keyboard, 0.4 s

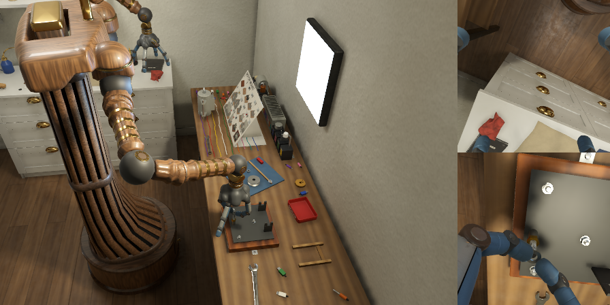R 53 1235 1061, 0 100 0, 88 0 -48, 11, tips 0 -15 163, 131 0 169, 0 16 164, -138 0 165. L -452 1039 2085, 0 100 0, -16 0 -99, 195, tips 0 110 179, 110 0 179, 0 -110 179, -110 0 179. Base. Camera 2166, 2 64 77, 100 -2 0

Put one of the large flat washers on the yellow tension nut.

R> f18 x11
